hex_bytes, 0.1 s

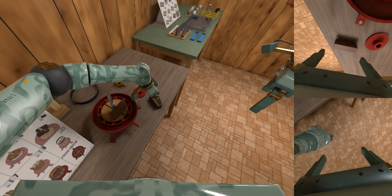R 375 308 234, -1 100 1, 72 0 69, 110. L 36 521 414, 30 93 20, -52 -1 85, 110. Base. Camera 631, 0 80 60, 100 0 0

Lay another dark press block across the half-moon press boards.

8008008008008008000008008008008008008000028577C17FF
